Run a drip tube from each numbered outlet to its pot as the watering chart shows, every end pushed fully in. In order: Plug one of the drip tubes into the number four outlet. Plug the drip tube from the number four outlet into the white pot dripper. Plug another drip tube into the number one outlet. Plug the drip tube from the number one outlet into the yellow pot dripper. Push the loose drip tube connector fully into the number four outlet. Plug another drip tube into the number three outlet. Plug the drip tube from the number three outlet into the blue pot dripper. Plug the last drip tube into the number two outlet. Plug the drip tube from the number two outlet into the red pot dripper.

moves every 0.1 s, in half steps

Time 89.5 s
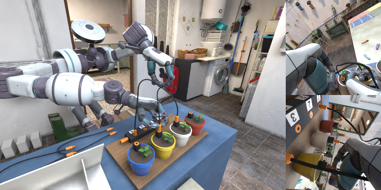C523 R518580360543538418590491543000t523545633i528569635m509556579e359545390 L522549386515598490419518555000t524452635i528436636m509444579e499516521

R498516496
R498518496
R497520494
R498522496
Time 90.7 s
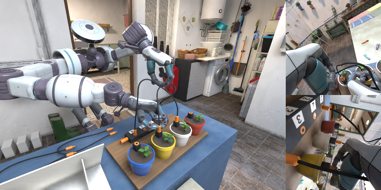C523 R518582360543537418590491543000t520545632i528569635m509556579e359547390 L521548386515598490419518555000t524452635i528436636m509444579e499516521

R500504494
hold
hold
hold
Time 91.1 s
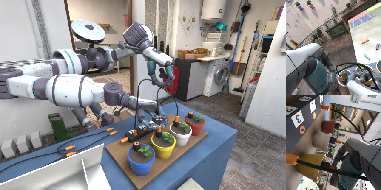C523 R518582360543538418590491543000t521545632i528569635m509556579e359546390 L522549385515598490419518555000t524452635i528436636m509444579e499516521

hold
hold
hold
R487494507503496503500t505518490i503481488m500500501 L495496517t504480487i504518486m500500501
R474482519506490505500t504508495i501492494m500499506 L490488537t502494494i501503493m500501506
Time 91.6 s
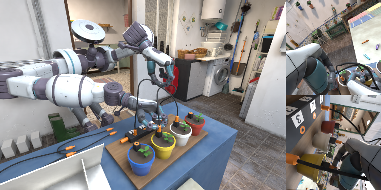C523 R518582360543538418590491543000t521545632i528569636m509556579e358545390 L522549386515598490419518555000t524452635i528436636m509444579e500515522

R458468532510484507500t503496500i499505498m500500507 L487478557t501509498i499486498m500501510
R446458543513478510500t502491501i499508498m500498510 L482472566t501516501i498481499m500501512
R440458543514476511500t500490502i499508499m500500509e439436509 L478472567t500518503i497482502e530476556
R453472530514478511500m500500506e454440511 L482480554t500509501
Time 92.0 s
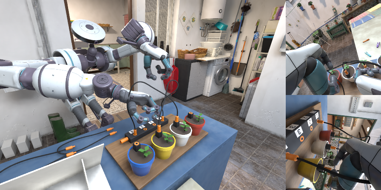C523 R508575368551546428583493555007t524539633i526578635m509554591e347535391 L518544398515598489419519555013t524466634i526418635m509446592e507512532

R467490518513482510500e466442512 L491488541t500502499i500498501
R472494512510484510500e476440513 L497492535
R471492514510484510500t500499500e476448513 L493490537
R466484515510484510500e478458512 L490482540
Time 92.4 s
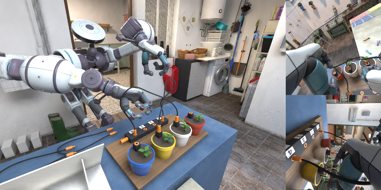C523 R503574371557554438577493564010t524536633i526580635m509554593e341525393 L517542406515598490419518555016t524467633i526416636m509446593e510509540

R462488514510484510500e472488506 L484480546
R461494512510482512500e467520499 L487480551
R458500512512478517500t500501500e469542495 L485482554
R452498513512474517500e470540497 L485480560
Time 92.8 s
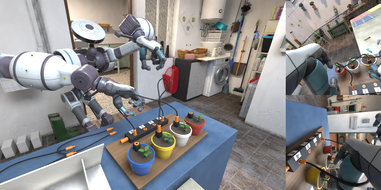C523 R495573375559562449569495573010t524537633i526580635m509554593e335526394 L514538416515598490419519555016t524467633i526416636m509446593e513506548

R441500513515468519500e476540496 L478474578
R430500510515462525500 L476464595
R424502508516458529500 L472458605
R421502505512456531500t499497500 L469460606
